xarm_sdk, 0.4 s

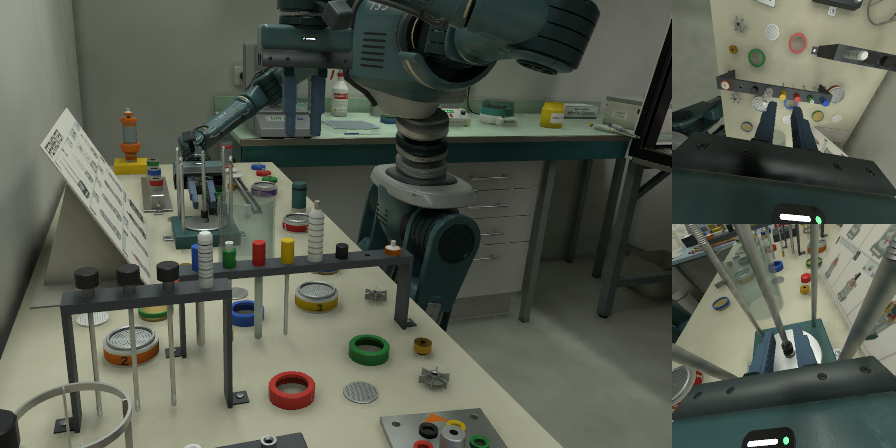R 437 -104 82, -3 91 -41, 100 3 0, 26. L 363 417 333, 0 1 -100, 100 -6 0, 22. Base. Camera 558 1124 449, -31 -89 -32, -95 31 5
right.set_servo_cartesian([436.8, -104.1, 81.5, -180.0, -66.1, 91.6])
right.set_gripper_position(198)
left.set_servo_cartesian([363.1, 417.4, 332.7, -179.8, -0.7, 86.7])
left.set_gripper_position(167)
base.move(0.0, 0.0, 0.0)

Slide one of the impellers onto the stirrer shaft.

right.set_servo_cartesian([437.4, -104.0, 168.7, -179.9, -66.0, 91.6])
left.set_servo_cartesian([362.8, 417.5, 332.4, -179.8, -0.7, 86.7])
base.move(-0.2, 0.0, 0.0)
